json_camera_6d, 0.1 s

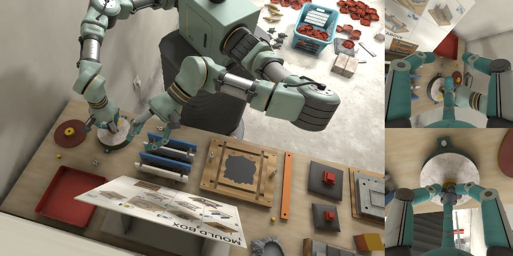R -305 -8 902, -3 50 87, -60 -70 39, 27, tips 0 -22 145, 18 9 144, -20 10 145. L -146 26 661, -68 70 24, -44 -12 -89, 52, tips 0 34 146, 29 -17 147, -29 -17 147. Base. Camera 856, 3 -50 -86
{"right": {"position": [-0.305, -0.008, 0.902], "rotation": [-0.799, 0.510, -0.319, -0.601, -0.700, 0.386], "gripper": 0.027, "thumb": [0.000, -0.022, 0.145], "index": [0.018, 0.009, 0.144], "middle": [-0.020, 0.010, 0.145]}, "left": {"position": [-0.146, 0.026, 0.661], "rotation": [0.590, 0.706, -0.391, -0.440, -0.124, -0.889], "gripper": 0.052, "thumb": [0.000, 0.034, 0.146], "index": [0.029, -0.017, 0.147], "middle": [-0.029, -0.017, 0.147]}, "base": [0.000, 0.000, 0.000]}

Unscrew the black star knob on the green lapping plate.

{"right": {"position": [-0.306, -0.010, 0.903], "rotation": [-0.200, 0.846, -0.495, -0.979, -0.187, 0.076], "gripper": 0.013, "thumb": [0.000, 0.006, 0.128], "index": [-0.016, -0.004, 0.121], "middle": [0.016, -0.007, 0.118]}, "left": {"position": [-0.146, 0.025, 0.661], "rotation": [0.590, 0.706, -0.392, -0.441, -0.124, -0.889], "gripper": 0.052, "thumb": [0.000, 0.034, 0.146], "index": [0.029, -0.017, 0.147], "middle": [-0.029, -0.017, 0.147]}, "base": [0.000, 0.000, -0.001]}
